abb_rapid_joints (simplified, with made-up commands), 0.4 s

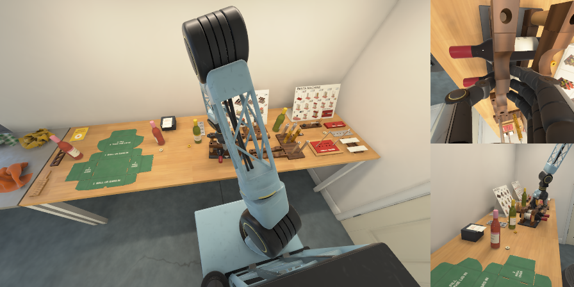R joints -22 34 -21 127 -22 18 44, 598 -40 140, 11 -30 -95, 94 -27 19, 25, tips 0 -25 176, 30 21 178, 0 24 178, -30 21 178. Torso joints 577. Base. Camera 14 186 922, 61 -14 -78, -23 -97 0
MoveAbsJ [-22.4,33.9,-20.6,126.6,-22.0,17.8,44.0], v10, fine, tool0;
g_MoveTo 25.5;
Set_thumb [0.0,-25.2,175.5];
Set_index [30.3,21.2,178.1];
Set_middle [0.0,23.6,177.9];
Set_ring [-30.3,21.2,178.1];
Set_torso [577.0];
Set_base [0.0,0.0,0.0];

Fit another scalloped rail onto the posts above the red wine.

MoveAbsJ [-22.4,31.2,-20.3,126.6,-21.8,20.3,43.2], v40, fine, tool0;
g_MoveTo 37.1;
Set_thumb [0.0,-32.7,175.6];
Set_index [30.3,30.1,178.2];
Set_middle [0.0,31.5,178.1];
Set_ring [-30.3,31.1,178.1];
